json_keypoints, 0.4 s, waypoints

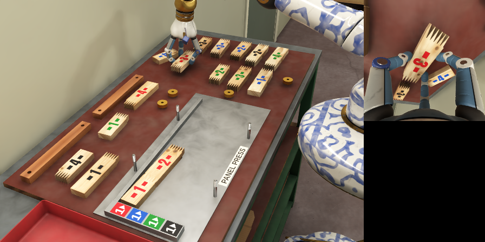R 699 -208 58, 10 0 -99, 99 -1 10, 53, tips 0 -36 146, 28 18 146, -29 18 146. Base. Camera 100 963 722, 38 -72 -58, -90 -44 -3
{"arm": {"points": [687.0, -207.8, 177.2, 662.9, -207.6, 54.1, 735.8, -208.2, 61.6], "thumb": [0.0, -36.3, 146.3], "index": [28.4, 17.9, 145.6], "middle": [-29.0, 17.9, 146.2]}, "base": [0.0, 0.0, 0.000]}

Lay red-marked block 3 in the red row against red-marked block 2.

{"arm": {"points": [686.7, -208.6, 218.2, 669.9, -208.5, 95.9, 727.8, -208.9, 101.8], "thumb": [0.0, -29.3, 145.3], "index": [25.3, 13.9, 145.6], "middle": [-24.4, 13.9, 144.7]}}
